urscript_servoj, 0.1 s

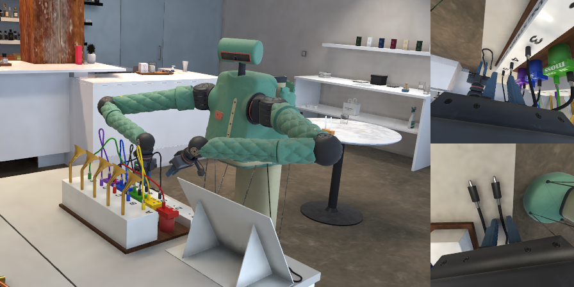R joints 76 49 -98 132 -109 81 -18, 528 -132 17, -1 3 -100, -98 -21 1, 19. L joints 84 65 -96 132 -85 40 -21, 580 131 155, 11 -70 -71, 99 15 0, 23. Torso joints 612. Base. Camera 1754 1642 780, -66 -71 -25, -74 67 6
servoj([1.3347, 0.8563, -1.7120, 2.2978, -1.8940, 1.4074, -0.3109]) # right
rq_move(211) # right
servoj([1.4655, 1.1430, -1.6726, 2.3099, -1.4801, 0.6992, -0.3713]) # left
rq_move(203) # left
set_torso([0.612])
set_base([0.000, 0.000, 0.0000])

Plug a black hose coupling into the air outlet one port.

servoj([1.3290, 0.8548, -1.7150, 2.2956, -1.9022, 1.4042, -0.3101]) # right
